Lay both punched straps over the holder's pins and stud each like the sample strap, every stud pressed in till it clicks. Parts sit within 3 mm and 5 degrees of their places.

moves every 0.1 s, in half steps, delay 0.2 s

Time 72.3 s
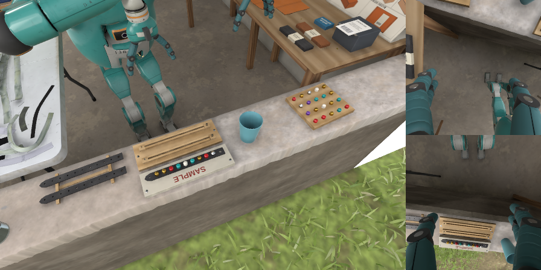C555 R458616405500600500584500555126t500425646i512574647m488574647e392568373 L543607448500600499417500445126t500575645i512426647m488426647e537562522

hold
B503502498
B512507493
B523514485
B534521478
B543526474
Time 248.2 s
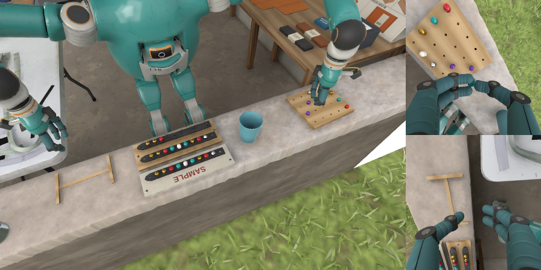C555 R391639346501600501464499593033t500475645i512524646m488524647e335566393 L591643385500600500477500403001t500510630i512492631m488491631e592577460

L398486488501494502500
L400490486501494502500
L399490484500494502500
L399490484500494500500
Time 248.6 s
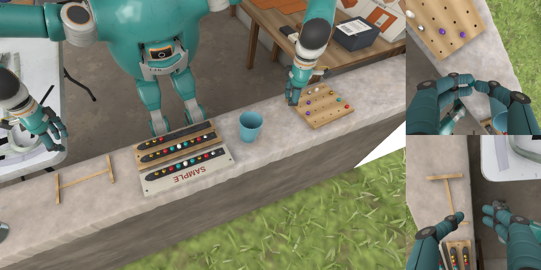C555 R391639346501600501464499593033t500475645i512524646m488524647e335567393 L568640383500600500482500402001t500510630i512492631m488491631e590575455

L399492484500494500500
L397494482500494502500e475492434
L400498480500494502500
L400502480500494500500
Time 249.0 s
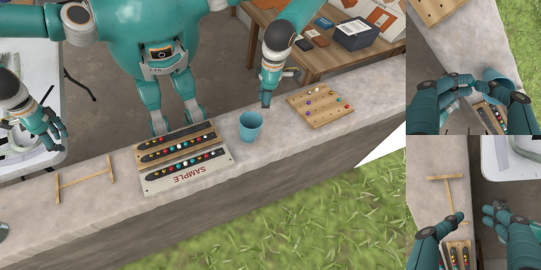C555 R391639346500600501464499593033t500475645i512524646m488524647e335567393 L545638379501600500486500401001t500510630i512492631m488491631e587575443

L400506480500496500500
L402508479500496502500
L402510479e447500428
L400514478500498500500
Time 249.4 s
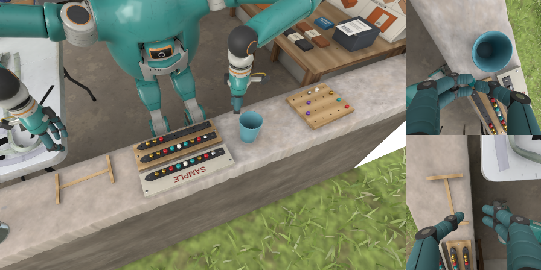C555 R391639346500600501464499593033t500475645i512524646m488524647e335566393 L523639375501600500490500400001t500510630i512492631m488491631e580575427

L400516478
L402522479500498500500
L404522479
L408524480498498501500
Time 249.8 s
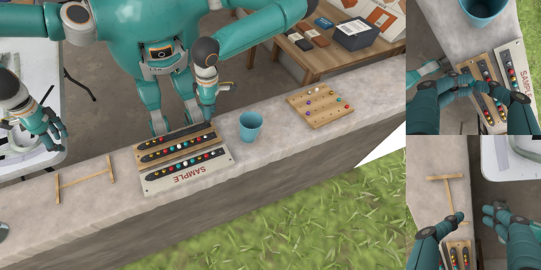C555 R391639346500600501464499593033t500475645i512524646m488524647e335566392 L501642370501600500492501400001t500510630i512492631m488491631e566576411

L412526481498498501500
L420528483e429512460
L431528486
L444526486
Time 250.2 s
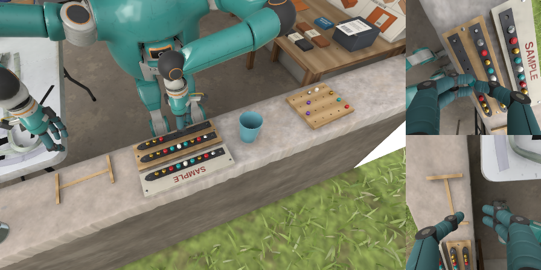C555 R391639346500600501464499593033t500475645i512524646m488524647e335566392 L480648366500600500494500400001t500510630i512492631m488491631e550580398

L455528489
L469526493
L480524497
L490520500
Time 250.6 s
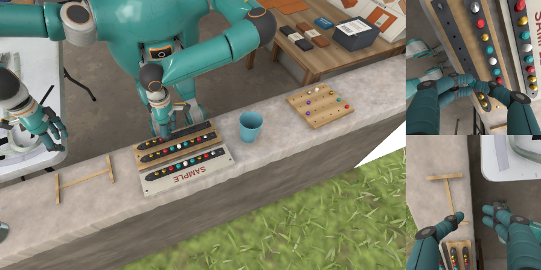C555 R391639346500600501464499593033t500475645i512524646m488524647e335566392 L469654364500600500494500400001t500510630i512492631m488491631e538583393

L496514499
hold
hold
L502500500
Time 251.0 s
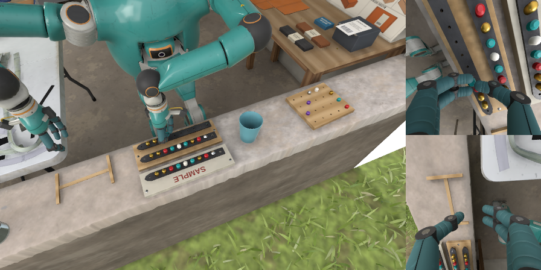C555 R391639346501600501464499593033t500475645i512524646m488524647e335566393 L467657363500600500494500400001t500510630i512492631m488491631e535586392

L502500500500498500500
L500500500
hold
hold
hold
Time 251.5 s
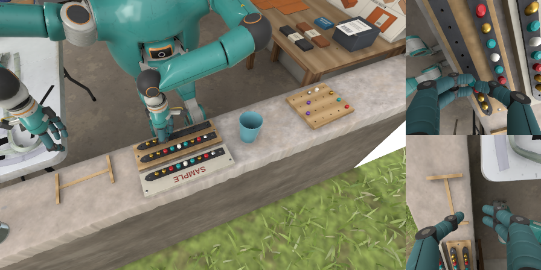C555 R391639346501600501464499593033t500475645i512524646m488524647e335566393 L467658363500600500494500400001t500510630i512492631m488491631e535586392

L500504500
L500508500
L500510500
L498512500
L498514500
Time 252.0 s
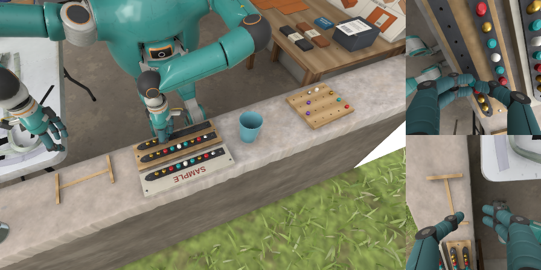C555 R391639346501600501464499593033t500475645i512524646m488524647e335566393 L467659363500600500494500400001t500510630i512492631m488491631e535586392

L500516500
hold
hold
hold
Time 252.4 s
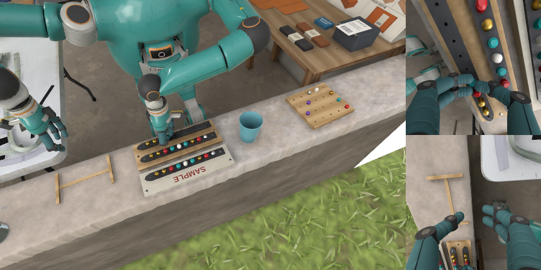C555 R391639346501600501464499593033t500475645i512524646m488524647e335566393 L466661363500600500494500400001t500510630i512492630m488492631e535588391

L500512500
L500518500
L501522502
L500522502
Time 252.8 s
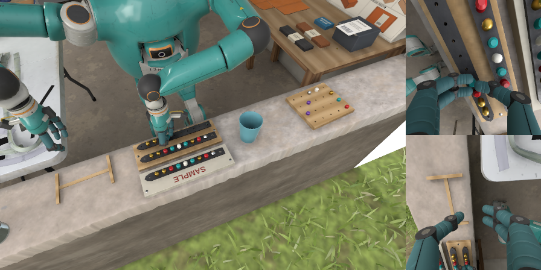C555 R391639346501600501464499593033t500475645i512524646m488524647e335566393 L466661363500600500494500400001t500510629i512492630m488492630e535588391

hold
hold
L500510502
L500502502
L500500502t500499500i500500501m500500501
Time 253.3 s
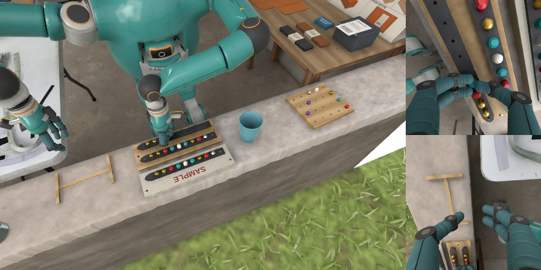C555 R391639346501600501464499593033t500475645i512524646m488524647e335566392 L466662363500600499495499400001t500510629i512492629m488492629e535588391

Lt500503500i500496500m500496500
Lt500505500i500494500m500494500
Lt500506501i500493501m500493501
Lt500503500i500493501m500493501
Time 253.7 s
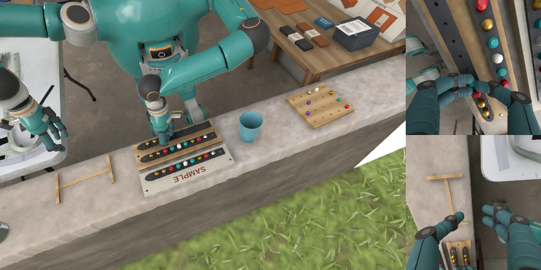C555 R391639346501600501464499593033t500475645i512524646m488524647e335566392 L467661363500600500494500400001t500511629i512492630m488492630e535588391

Li500497501m500497501
hold
Lm500501500
L500492498i500501500
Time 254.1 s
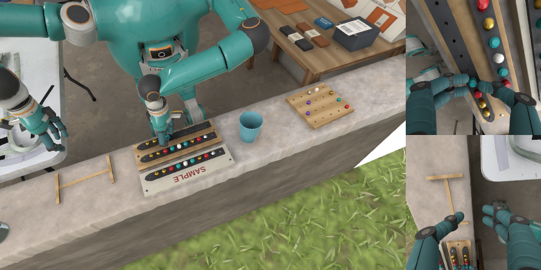C555 R391639346501600501464499593033t500475645i512524646m488524647e335566393 L466661363500600500494500400013t500516629i512485631m488485631e535588391

L502482500
L504470501
L509462504
L526454512500498500500
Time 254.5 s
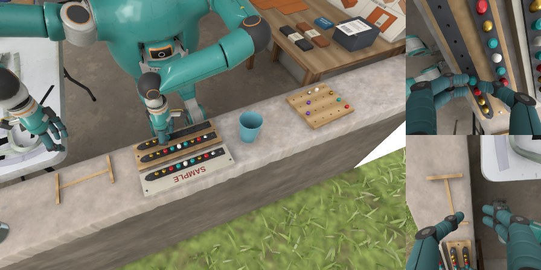C555 R391639346501600501464499593033t500475645i512524646m488524647e335566393 L467659363500600500494500400013t500516629i512485631m488485631e535587392

L544452523500496500500
L560454531500492500500
L574458536502488500500e571466538
L583464539502484500500
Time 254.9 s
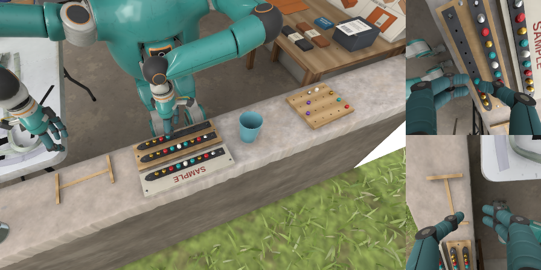C555 R391639346501600501464499593033t500475645i512524646m488524647e335566393 L474649367500600499497499400013t500516629i512485631m488485631e542581394

L587472539502482499500
L589478540500480498500
L591486540500478500500
L592490538502476500500
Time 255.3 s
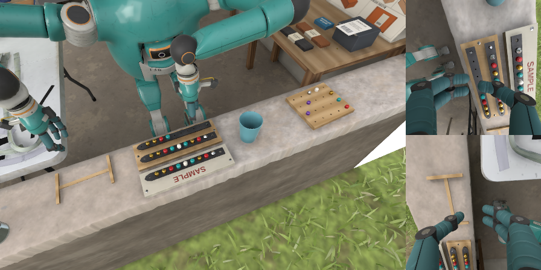C555 R391639346501600501464499593033t500475645i512524646m488524647e335566393 L493641375500600500509500400013t500516629i512485631m488485631e559575405

L592494537502472499500e566490577
L592496537502470499500e558490582
L592500537502470500500e553494587
L592504537500468500500
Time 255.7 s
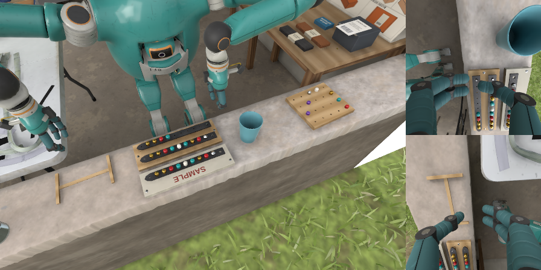C555 R391639346501600501464499593033t500475645i512524646m488524647e335566393 L513639383500600499529500404013t500516629i512485631m488485631e575573421

L594504537500466498500
L594506535500466498500
L593508533500466500500
L595508533500466500500
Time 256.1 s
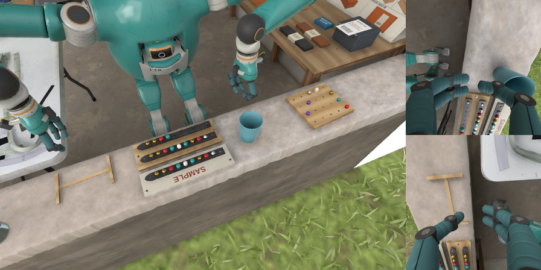C555 R391639346501600501464499593033t500475645i512524646m488524647e335566393 L534640391500600500552500415013t500516629i512485631m488485631e586573442

L595508533502466499500
L595510533502464499500
L595512531500464498500
L593512531500466498500
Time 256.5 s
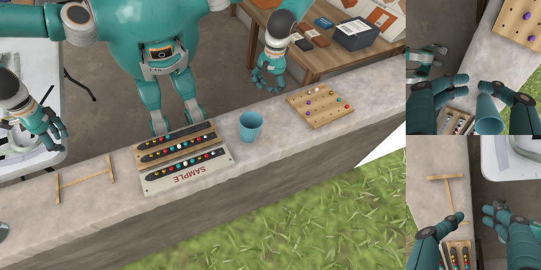C555 R391639346501600501464499593033t500475645i512524646m488524647e335566393 L556642399500600500573500431013t500516629i512485631m488485631e591573462

L595512531500468500500
L596512529500474500500
L594514529500480498500
L588516529500486498500
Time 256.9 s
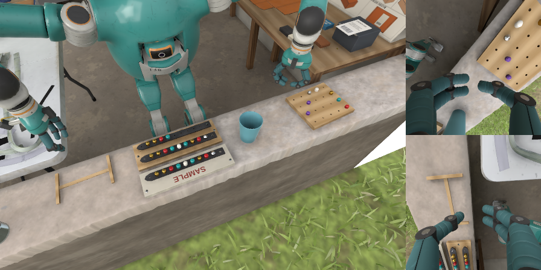C555 R391639346501600501464499593033t500475645i512524646m488524647e335566393 L577644405499600500588501452013t500516629i512485631m488485631e591573477

L584516528500492500500
L578518527500494500500
L568520525
L557522520
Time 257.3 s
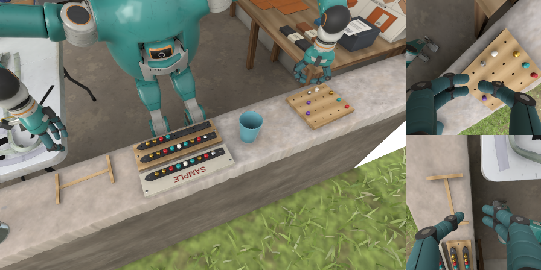C555 R391639346501600501464499593033t500475645i512524646m488524647e335566393 L596648412499600500592501461013t500516629i512485631m488485631e590572484

L545522517
L530524511499500498500
L519524507
L508520502
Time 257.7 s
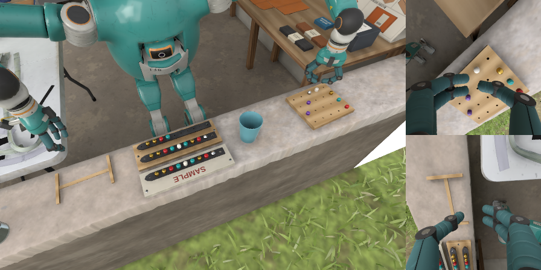C555 R391639346501600501464499593033t500475645i512524646m488524647e335566393 L608653416499600500592501461013t500516629i512485631m488485631e589573485

L502512500
L500506500
L500502500
hold
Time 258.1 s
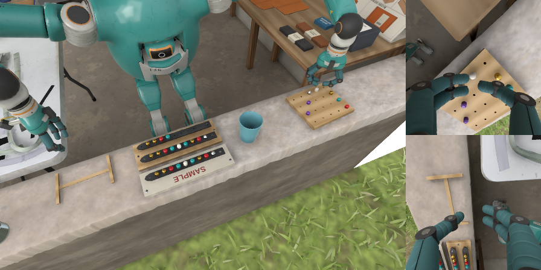C555 R391639346501600501464499593033t500475645i512524646m488524647e335566393 L610657416500600500592500461013t500516629i512485631m488485631e590573485

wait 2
L500506500
L500516500
L502522500
L502524500
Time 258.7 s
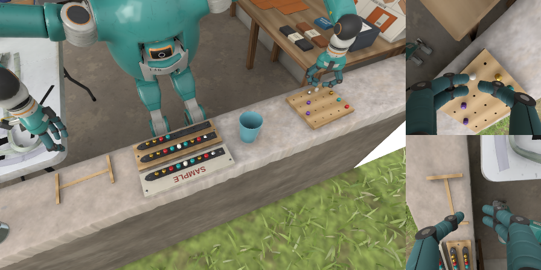C555 R391639346501600501464499593033t500475645i512524646m488524647e335566393 L610658416500600500592500462013t500516629i512485631m488485631e590573484

L500520500
L498514500t500496500i500504500m500504500
L500508500t500495500i500505500m500505500
L500506502i500505500m500505500
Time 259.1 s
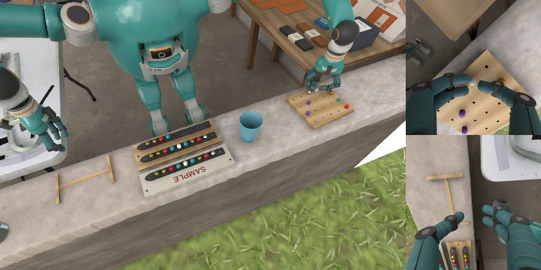C555 R391639346501600501464499593033t500475645i512524646m488524647e335566393 L610662416500600500592500462012t500516629i512486631m488486631e590574483

Lt500496500i500505500m500505500
L500500500i500505500m500505500
Lt500502500i500503500m500505500
Lt500500499i500501499m500501499
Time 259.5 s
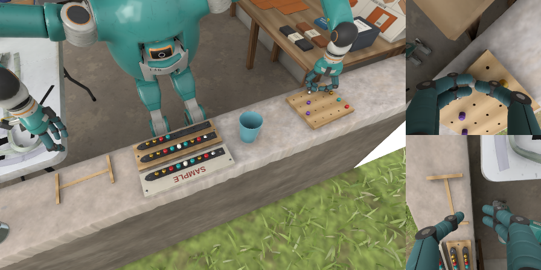C555 R391639346501600501464499593033t500475645i512524646m488524647e335566393 L610663416500600500592500462002t500511630i512491631m488491631e590575483

Li500501498
Lt500496499i500502499m500501499
L500492500i500502499m500502499
L498482500t500497499
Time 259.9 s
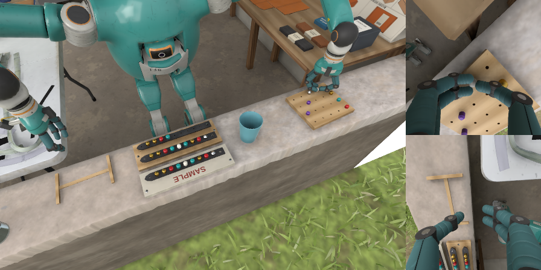C555 R391639346501600501464499593033t500475645i512524646m488524647e335566393 L610663416500600500592500462002t500512629i512492631m488492631e590575483

L492470498
L482460496
L465452492500504500500
L446452485502508500500
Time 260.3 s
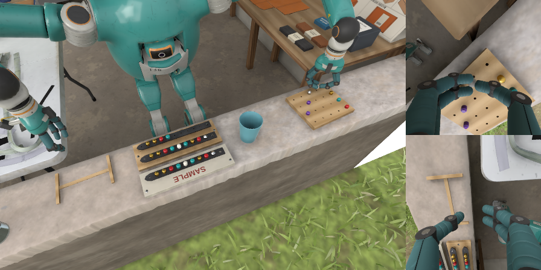C555 R391639346501600501464499593033t500475645i512524646m488524647e335566393 L609658416500600500592500462001t500511630i512492631m488492631e590574484

L427458480502514500500
L415466477500520502500
L407474476500524502500
L404482473500528500500
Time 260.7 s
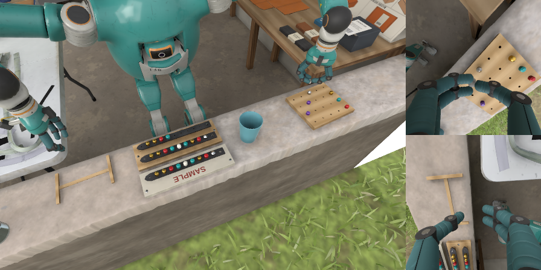C555 R391639346500600501464499593033t500475645i512524646m488524647e335566393 L595648413500600500589500454001t500511630i512492631m488492631e589572486

L402488472500532500500
L399492474501534502500
L402496472501534502500
L402498470500534502500e504508431
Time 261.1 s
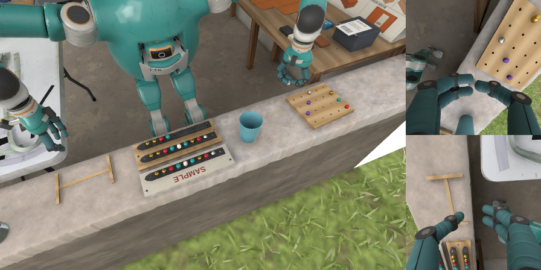C555 R391639346500600501464499593033t500475645i512524646m488524647e335566393 L574645407501600500576499435001t500511630i512492631m488492631e590573481

L400498470500534502500
L400498470500534500500
L403502468500536500500
L403500466500536502500
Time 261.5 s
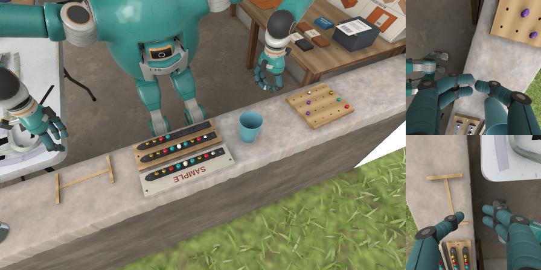C555 R391639346500600501464499593033t500475645i512524646m488524647e335566393 L551644401500600500557500418001t500511630i512492631m488492631e592575466

L404498465500534502500e475508399
L404500463500534502500e464508395
L405500461500532502500e457512397
L407500459500530500500e448510399
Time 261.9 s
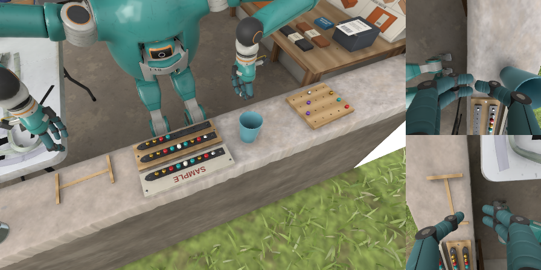C555 R391639346500600501464499593033t500475645i512524646m488524647e335566392 L530644393500600500532500405001t500511630i512492631m488492631e588578444

L407500457500528500500e440506405
L408502455500526502500
L408506453500522502500
L412512454500518500500
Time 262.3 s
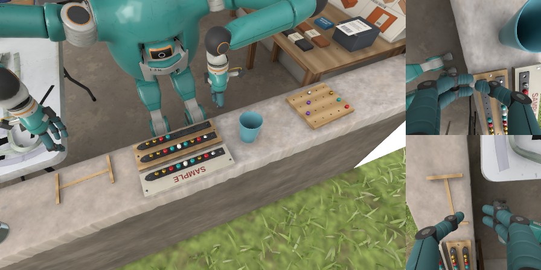C555 R391638346500600501464499593033t500475645i512524646m488524647e335567393 L509644384500600500510500401001t500511630i512492631m488492631e577580421

L416516455498514500500
L418518456498510501500
L427520460498506501500
L437524464e439508465
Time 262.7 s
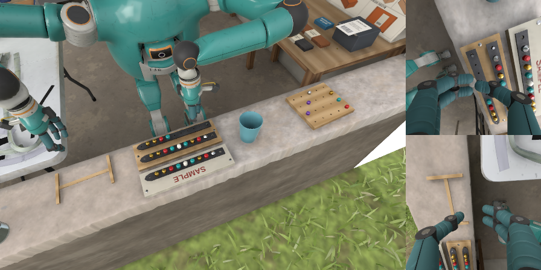C555 R391639346500600501464499593033t500475645i512524646m488524647e335567393 L489647374500600501497501400001t500511630i512492631m488492631e560584404

L447526471500502500500e443512470
L458526478e460514480
L473528485e472518487
L482526489
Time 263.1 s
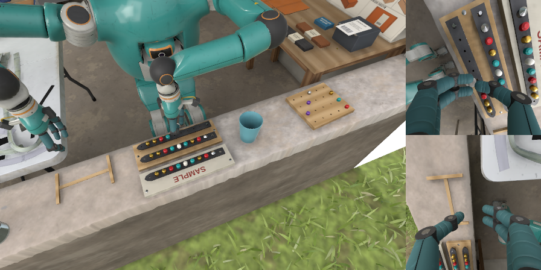C555 R391639346500600501464499593033t500475645i512524646m488524647e335566393 L475652367500600501495501400001t500511630i512492631m488492631e546587396

L491522496
L499512498498500501500
L500506500
hold
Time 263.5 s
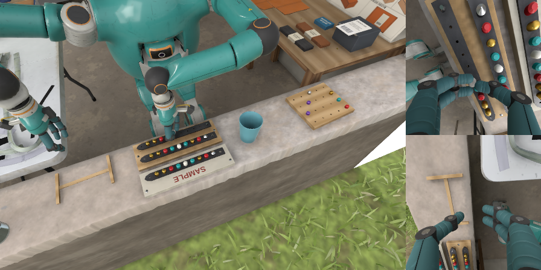C555 R391639346501600501464499593033t500475645i512524646m488524647e335566393 L472657365500600501495501400001t500511630i512492631m488492631e541590393

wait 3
L500502500
L500506500
L500510500
L500512500
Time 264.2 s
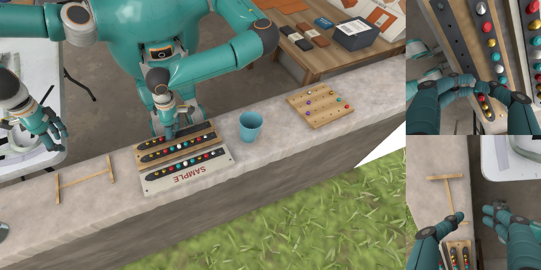C555 R391639346501600501464499593033t500475645i512524646m488524647e335566393 L472658365500600500495500400001t500511630i512492631m488492631e541591394

L502514500
L502516500
L500510500
hold
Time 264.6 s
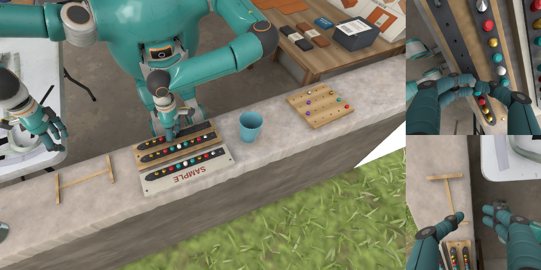C555 R391639346501600501464499593033t500475645i512524646m488524647e335566393 L472660365500600500495500400001t500511630i512492631m488492631e541592394

hold
L500512500
L500518500
L500520500
